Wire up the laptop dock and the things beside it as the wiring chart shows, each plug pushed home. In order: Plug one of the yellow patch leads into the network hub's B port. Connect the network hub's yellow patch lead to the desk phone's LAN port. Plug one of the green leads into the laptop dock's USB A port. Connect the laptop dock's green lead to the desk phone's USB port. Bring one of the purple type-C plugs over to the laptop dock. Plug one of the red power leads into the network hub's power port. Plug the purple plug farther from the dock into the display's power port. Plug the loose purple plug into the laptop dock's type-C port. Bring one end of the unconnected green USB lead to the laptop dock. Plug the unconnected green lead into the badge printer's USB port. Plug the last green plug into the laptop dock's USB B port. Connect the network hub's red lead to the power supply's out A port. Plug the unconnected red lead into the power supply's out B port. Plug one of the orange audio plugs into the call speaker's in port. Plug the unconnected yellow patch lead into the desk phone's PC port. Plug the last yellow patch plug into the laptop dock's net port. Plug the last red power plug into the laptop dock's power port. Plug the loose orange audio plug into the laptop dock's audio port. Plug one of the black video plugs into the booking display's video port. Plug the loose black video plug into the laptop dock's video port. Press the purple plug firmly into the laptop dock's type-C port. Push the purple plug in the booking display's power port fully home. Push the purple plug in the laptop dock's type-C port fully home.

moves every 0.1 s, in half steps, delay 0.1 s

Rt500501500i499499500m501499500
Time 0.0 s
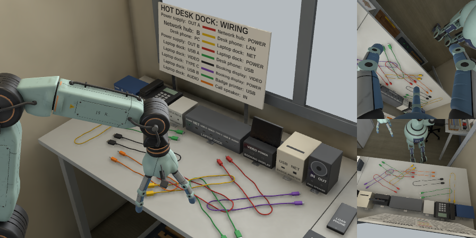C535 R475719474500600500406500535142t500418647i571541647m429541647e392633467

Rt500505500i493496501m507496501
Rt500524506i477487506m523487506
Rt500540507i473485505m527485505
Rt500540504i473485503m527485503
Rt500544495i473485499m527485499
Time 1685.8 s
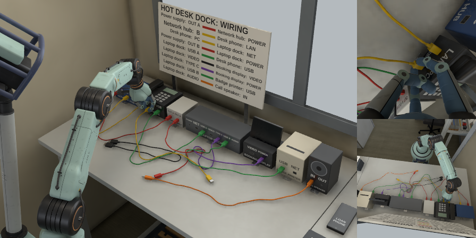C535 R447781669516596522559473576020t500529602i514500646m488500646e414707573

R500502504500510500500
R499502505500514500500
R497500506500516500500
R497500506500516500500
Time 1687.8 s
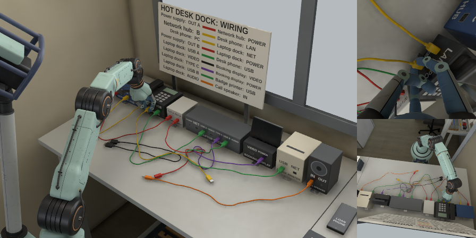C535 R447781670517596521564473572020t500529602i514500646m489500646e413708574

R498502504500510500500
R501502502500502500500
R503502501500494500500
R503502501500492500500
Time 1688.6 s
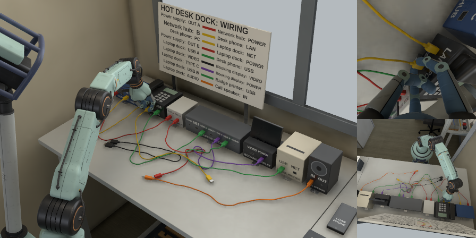C535 R447781670518596520565473571020t500529602i514500646m488500646e413709574

hold
hold
R500500500
hold
R499500498
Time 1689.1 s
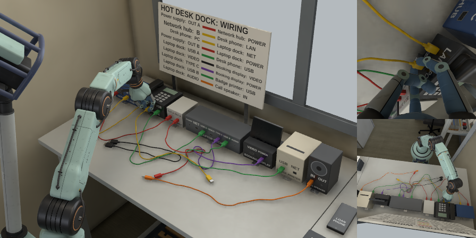C535 R447781670518596520565473571020t500528602i514500646m488500646e413709574

hold
hold
hold
Ri510506500m488507500
Ri511506498m489506499
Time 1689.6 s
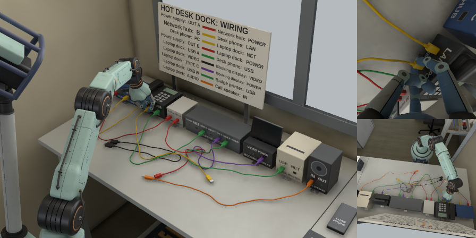C535 R446781670518596520565473571020t500529602i514501646m488501646e413708574

Ri511506498m489506498
Ri506505500m493505500
Ri498503502m500504501
Ri495502502m503503502
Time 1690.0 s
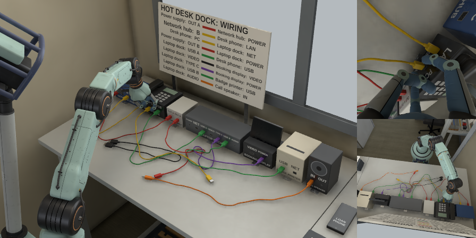C535 R446781670518596520565473571036t500529602i524508645m477508645e413708574

Ri495501501m504501501
Rm503500500
Ri498501500m502500500
hold
hold
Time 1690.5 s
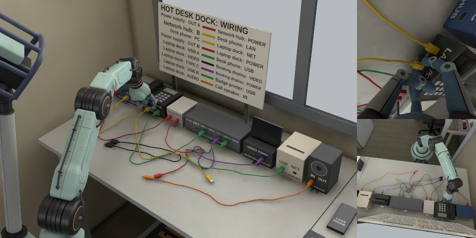C535 R446781670518596520565473571031t500529602i519510646m481510646e413708574

R491502492500496500500
R483504482500494500500
R482502481501494497500
R485502486
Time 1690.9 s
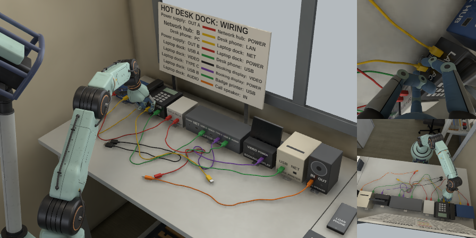C535 R444782667517596521563473573031t500529602i518511646m481510647e412706572

R491502492500498500500
hold
hold
Ri492495500m508496500
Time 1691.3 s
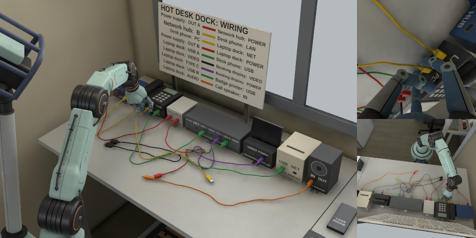C535 R443782666518596521562472573031t500528602i518511646m482510647e411703570

Ri489493500m510495500
hold
hold
Ri497499500
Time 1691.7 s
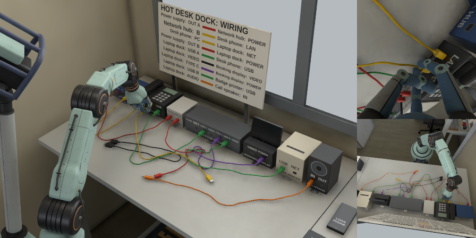C535 R443782666518596521562472573017t500529602i509505647m490506647e412703570

hold
hold
hold
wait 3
R502500503
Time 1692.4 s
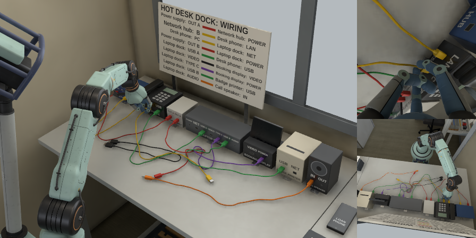C535 R443782666518596521562472573017t500529602i508504647m490506647e412703570

R503498505
R506498506
R506500506
R507500508
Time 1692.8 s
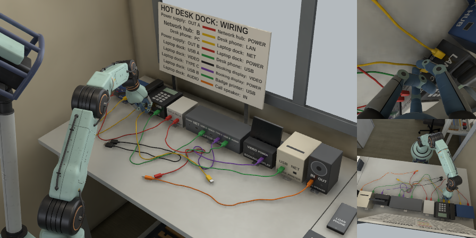C535 R443782667517596521562473573015t500529602i508503647m490503647e412704571

R509502508i499502499m503504500
R511502510i498504499m504508500
R511502510i497508499m505512501
R512502512i495511500m505517502
